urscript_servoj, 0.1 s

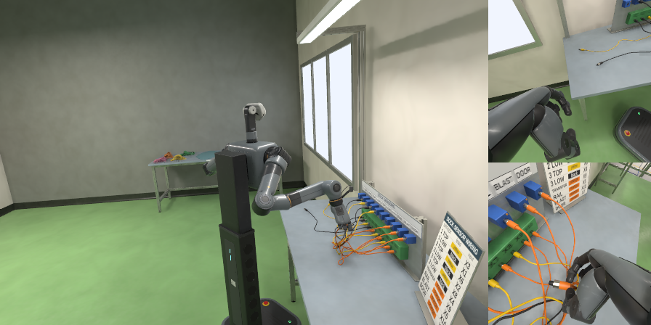R joints -55 25 31 141 33 -88 122, 209 -513 166, 48 23 -84, -50 -71 -49, 1, tips 16 33 107, 25 56 109, 6 45 64, -14 42 56. L joints -20 58 19 120 80 -84 -2, 381 411 195, -38 -16 -91, -89 35 31, 13, tips 18 -26 108, 26 -67 108, 6 -44 75, -13 -41 67. Torso joints 810. Base. Camera -991 -1385 849, 56 80 -22, 80 -59 -9
servoj([-0.9517, 0.4419, 0.5369, 2.4692, 0.5773, -1.5391, 2.1370]) # right
rq_move(253) # right
set_thumb([0.016, 0.033, 0.107]) # right
set_index([0.025, 0.056, 0.109]) # right
set_middle([0.006, 0.045, 0.064]) # right
set_ring([-0.014, 0.042, 0.056]) # right
servoj([-0.3529, 1.0176, 0.3297, 2.0881, 1.3984, -1.4692, -0.0367]) # left
rq_move(221) # left
set_thumb([0.018, -0.026, 0.108]) # left
set_index([0.026, -0.067, 0.108]) # left
set_middle([0.006, -0.044, 0.075]) # left
set_ring([-0.013, -0.041, 0.067]) # left
set_torso([0.810])
set_base([0.000, 0.000, 0.0000])

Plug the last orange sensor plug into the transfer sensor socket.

servoj([-0.7956, 0.5204, 0.5799, 2.4110, 0.6443, -1.6982, 2.2773]) # right
rq_move(255) # right
set_thumb([0.019, 0.045, 0.102]) # right
set_index([0.024, 0.044, 0.102]) # right
set_ring([-0.013, 0.042, 0.057]) # right
servoj([-0.3526, 1.0181, 0.3291, 2.0889, 1.3977, -1.4692, -0.0356]) # left
rq_move(220) # left
set_thumb([0.017, -0.026, 0.107]) # left
set_index([0.026, -0.067, 0.109]) # left
set_middle([0.006, -0.043, 0.074]) # left
set_ring([-0.013, -0.040, 0.066]) # left
set_base([0.000, 0.000, -0.0001])
